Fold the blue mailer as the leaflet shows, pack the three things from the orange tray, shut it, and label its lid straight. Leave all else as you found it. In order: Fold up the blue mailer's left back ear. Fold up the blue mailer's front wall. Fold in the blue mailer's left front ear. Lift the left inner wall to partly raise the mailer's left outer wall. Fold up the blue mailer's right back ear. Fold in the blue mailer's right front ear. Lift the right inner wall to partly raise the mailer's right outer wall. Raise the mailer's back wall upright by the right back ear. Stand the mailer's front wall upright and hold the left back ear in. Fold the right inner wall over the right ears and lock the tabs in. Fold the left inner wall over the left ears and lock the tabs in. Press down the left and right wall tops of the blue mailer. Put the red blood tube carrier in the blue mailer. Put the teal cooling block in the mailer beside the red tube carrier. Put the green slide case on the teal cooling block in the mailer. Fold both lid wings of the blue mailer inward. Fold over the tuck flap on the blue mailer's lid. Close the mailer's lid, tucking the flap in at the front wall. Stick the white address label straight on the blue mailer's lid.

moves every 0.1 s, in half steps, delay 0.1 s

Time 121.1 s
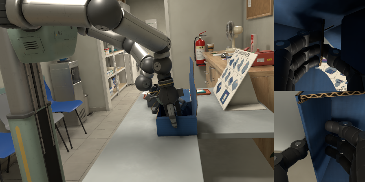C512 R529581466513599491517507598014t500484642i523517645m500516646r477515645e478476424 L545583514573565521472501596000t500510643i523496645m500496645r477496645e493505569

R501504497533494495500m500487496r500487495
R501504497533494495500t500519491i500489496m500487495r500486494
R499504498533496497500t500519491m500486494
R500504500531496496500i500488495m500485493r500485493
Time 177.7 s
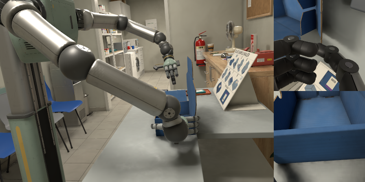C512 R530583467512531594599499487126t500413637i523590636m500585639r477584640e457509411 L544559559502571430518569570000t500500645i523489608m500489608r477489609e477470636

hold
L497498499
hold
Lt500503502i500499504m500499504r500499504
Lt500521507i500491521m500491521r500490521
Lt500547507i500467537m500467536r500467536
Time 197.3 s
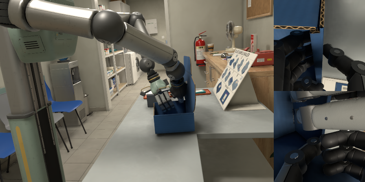C512 R545573520516573567486435575000t500512638i523511608m500511608r477511608e479486431 L530583523535592486515509598005t500512644i523488644m500489646r477491645e501472595

R492516501t500476512
Rt500474512
Rt500473512
Rt500473512
Rt500472512
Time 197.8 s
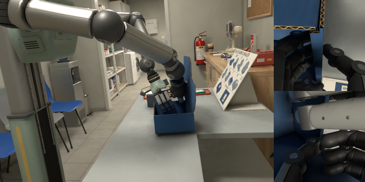C512 R545573521516573567485435574000t500509640i523511608m500511608r477511608e479486431 L530583523536592486515509598005t500512644i523488644m500489646r477491645e501472595

Rt500470512
Rt500469512
Rt500467512
Rt500466512
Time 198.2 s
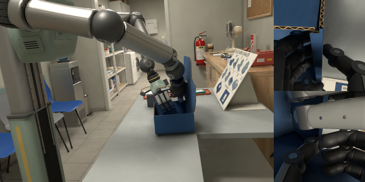C512 R545572521516573567485435574000t500507641i523511608m500511608r477511608e479485431 L530583523536592486515509598005t500512644i523488644m500489646r477491645e501472595

Rt500465512
Rt500464512
Rt500463511
R495526498t500463511
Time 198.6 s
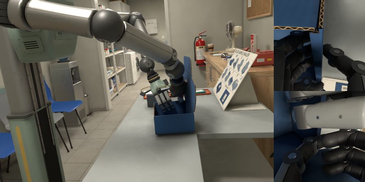C512 R545572521516572567485435574000t500505643i523511608m500511608r477511608e479485431 L529583523536592486515509598005t500512644i523488644m500489646r477491646e501473595

R494522496 Li500506498m500503499r500511494
R497518497t500463510
R497516497t500464510
R497514497
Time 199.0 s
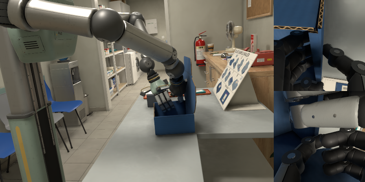C512 R544571521515573567485435574000t500501644i523511608m500511608r477511608e479485431 L529583523536592486515509598005t500512644i523488644m500489646r477491645e501473595

R498510496
R498508494
R500504494t500471507
R500500494t500474506
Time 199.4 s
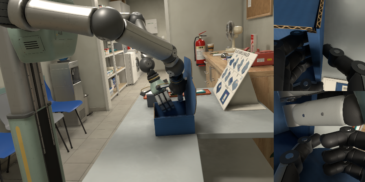C512 R544569522515573567485435574000t500494648i523511608m500511608r477511608e479484430 L529583523536592486515510598005t500512644i523488644m500489647r477491645e501473595

R500494494t500477505
R500488489t500481504
R499480487t500483502
R493472479496502502500
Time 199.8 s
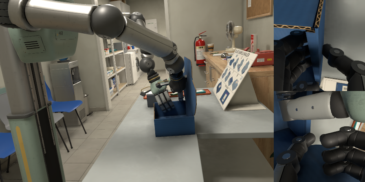C512 R544567521515573566486435575011t500482652i523511608m500511608r477511608e479482429 L530583523535592486515510598005t500512644i523488644m500489647r477490646e501472595

R480462452488504503500t500509497
R467456427482504503500t500523494
R462456414481506506500t500525493e486438447
R462460414479506507500e483438455
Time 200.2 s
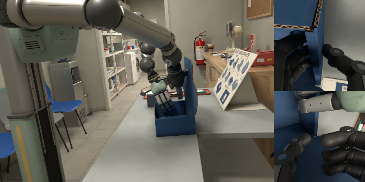C512 R541560511516579560489441580013t500481651i523511608m500511608r477511608e477474420 L530583523535592486515510598005t500512644i523488644m500489647r477491645e501472595

R460460410479506507500t500511496 Lt500491497
R459464409482504508500
R458470405483504507500
R456476406483504505500
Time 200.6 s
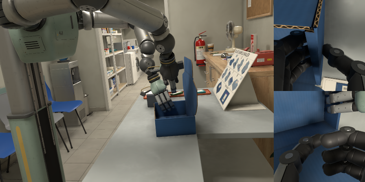C512 R532551491514587547495453588000t500499646i523511608m500511608r477511608e471462408 L530583523535592486515510598005t500512644i523488644m500489647r477491645e501472595

R454478402484504504500e458462453
R454478402485504506500
R454478402485504506500
R455480404485504506500
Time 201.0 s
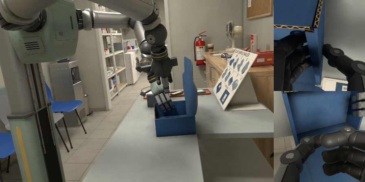C512 R523547469513592536500464593000t500500645i523511608m500511608r477511608e461455396 L530583523535592486515509598005t500512644i523488644m500489647r477491645e501473595

R454480402484504504500
R460482415486502504500
R475490452493502503500
hold
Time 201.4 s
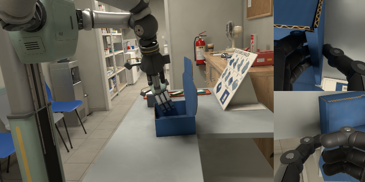C512 R513543449511596526504473596000t500500645i523511608m500511608r477511608e449451387 L530583522535592486515509598005t500512644i523488644m500489647r477491645e501473595

hold
hold
hold
hold
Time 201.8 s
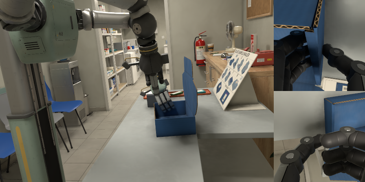C512 R513543447510596525504474596000t500500645i523511608m500511608r477511608e448451386 L530583522535592486515510598005t500512644i523488644m500489647r477491645e501473595

R499496503
hold
hold
hold
Rt500499501i500500502m500500502r500500502
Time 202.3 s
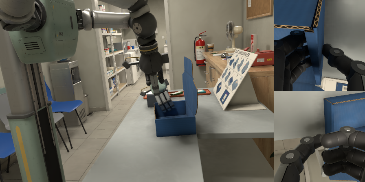C512 R513542447510596525505474597000t500500645i523511608m500511608r477511608e448451387 L530583522535592486515510598005t500512644i523488644m500489647r477491645e501473595

Rt500485505i500505515m500505515r500505515
Rt500459508i500525534m500525534r500525534
Rt500441504i500550536m500550536r500550536
Rt500441497i500552522m500552522r500552522
Rt500456492
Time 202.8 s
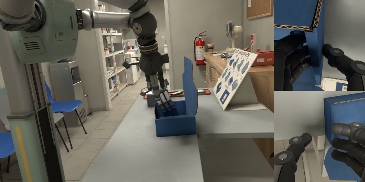C512 R513542447510596525505474597070t500459654i523546647m500546647r477546647e448451387 L530583522535592486515510598005t500512644i523488644m500489647r477491645e501473595

Rt500474492
Ri500509498m500508498r500508498
hold
Rt500501500i500503500m500503500r500503499
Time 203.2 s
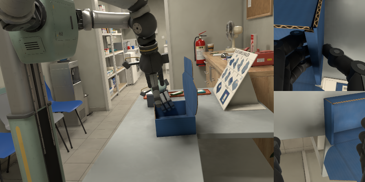C512 R513542447510596525505474596126t500426646i523570647m500570648r477570648e448451387 L530583522535592486515509598005t500512644i523488644m500489647r477491645e501473595

Rt500523508i500494503m500490505r500490505
Rt500557510i500471509m500466510r500466510
Rt500586499i500449509m500452509r500451509
Rt500595478i500449506m500454505r500454505
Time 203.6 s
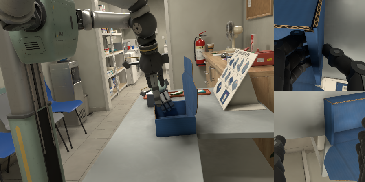C512 R513542447510596525505474596102t500443652i523565650m500563652r477562652e448451387 L530583522535592486515509598005t500512644i523488644m500489647r477491645e501473595

Rm500463500r500464500
Ri500484500
Rt500516490i500489498m500491499r500492499
Rt500506495i500490494m500479494r500495495
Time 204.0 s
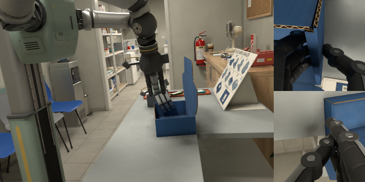C512 R513542447510596525505474597000t500520644i523517657m500531658r477514657e448451387 L530583522535592486515509598005t500512644i523488644m500489647r477491645e501473595

Rt500495499i500490481m500476481r500494481
Rt500483502i500498463m500476462r500496464
Rt500481500i500505459m500485459r500503462
Rt500484501i500509472m500484463r500509472
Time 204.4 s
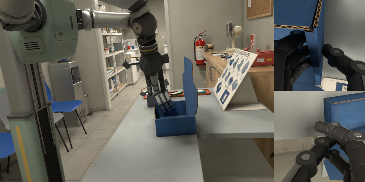C512 R513542447510596525505474596000t500517642i523502637m500526648r477502637e448451387 L530583522535592486515509598005t500512644i523488644m500489647r477491645e501473595

Rt500492499m500491475
Rt500493500i500504497m500501491
Rt500495501i500502499m500502497r500502498
R499504509498500501500t500497502m500501498e516496513
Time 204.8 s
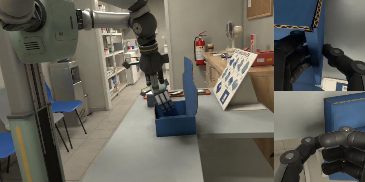C512 R513542447510596525505474596000t500502642i523510609m500512611r477510609e448451387 L530583522535592486515509598005t500512644i523488644m500489647r477491645e501473595

R511524526494500500500m500500499e538498529
R521542543489498500500m500499499
R524550553487498501500
R525550554487500501500t500501500
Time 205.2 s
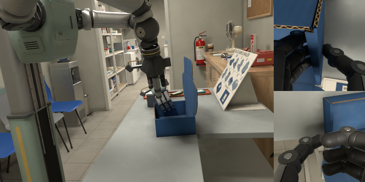C512 R516549453509598520504479598000t500499644i523511608m500512609r477511608e459452395 L529583522535592486515509598005t500512644i523488644m500489647r477491645e501473595

R524548551487500501500t500501501m500499499
R523548549487500501500
R523548549487500501500
R521542543489500500500t500501500
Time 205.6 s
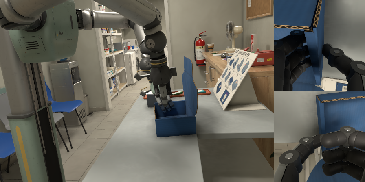C512 R521559462508599512504488599000t500499645i523511608m500512608r477511608e469456406 L530583522535592486515510598005t500512644i523488644m500489647r477491645e501473595

R510522524494500500500 Li500508497r500512494
R500506506
hold
hold
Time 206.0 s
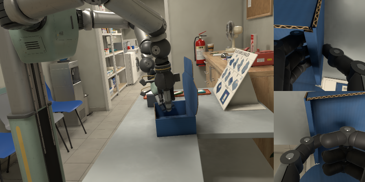C512 R524565468507600506504493600000t500500645i523511608m500511608r477511608e475459415 L530583523535592486515510598005t500512644i523488644m500489647r477491645e501473595

hold
R501514497499498498500
R503530497
R501530497
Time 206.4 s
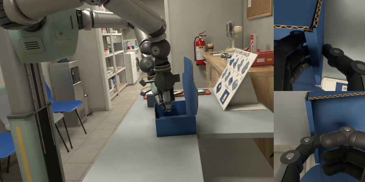C512 R524566468507600506504493600000t500500645i523511608m500511608r477511608e475460415 L530583523535592486515510598005t500512644i523488644m500489647r477491645e501473595

R499518498e505508507
R497514497e504506505
R498514496e504506505
R498516494e503514503
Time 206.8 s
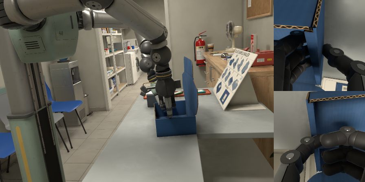C512 R525571467508600506503493600000t500501645i523511608m500511608r477511608e475462416 L530583523535592486515510598005t500512644i523488644m500489647r477491645e501472595

R497520493t500497502e503516503
R496524491t500494503
R496526491t500493504
R495526493t500492505
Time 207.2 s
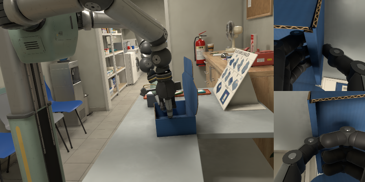C512 R525573466508599507503493600000t500508640i523511608m500511608r477511608e475463416 L529583523536592486515510598005t500512644i523488645m500489647r477491645e501473595

Rt500489507
Rt500487508
Rt500486509
R495518498t500484510 Lt500494498i500506498m500503499r500509496
R495500504t500482510 Lt500498499i500502499m500501499r500503498
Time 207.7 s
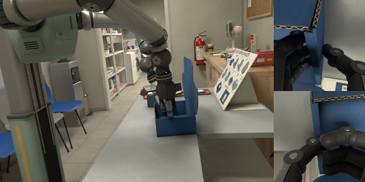C512 R525573466508599507503493600000t500511638i523511608m500511608r477511608e475464415 L529583523536592486515510598005t500512644i523488645m500489647r477491645e501473595

R495480509t500481510 Lt500501500i500499500m500499500r500499500
R496452506t500481509
R495428498502500499500t500483506 Lt500501500i500499500m500499500r500499500
R484420483506500500500t500499500 Lt500501500i500499500m500499500
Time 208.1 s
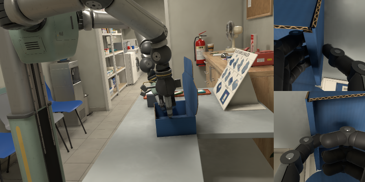C512 R525568467508600506503493600000t500495648i523511608m500511608r477511608e475461415 L530583523535592486515510598008t500513644i523486645m500488647r477489646e501473595

R473422466513500499500t500508496e458456442 L497492499t500503500i500497500m500497500r500497500
R465422452516498497500t500510495 L497472499t500509500i500492501m500492500r500492500
R460432447518498497500t500508497 L497448499t500512500i500488501m500490500r500489501
R473462466513498499500 L497440499t500513500i500486501m500488500r500487501
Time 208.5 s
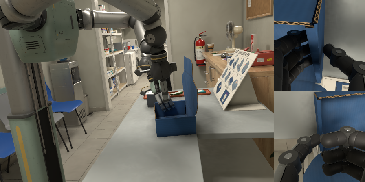C512 R520551461509599514503485599000t500496647i523511608m500511608r477511608e465451402 L530581523536592485515510598014t500516644i523483645m500484647r477486646e501471595

R489486489t500502499 L499436498501498502500i500490501m500491500r500490501e503460501
L496434500502496510500t500506500i500495501e504456494
R502500504 L490428498504494520500i500499500e503450486
L480426493506492530500i500501500e504452474
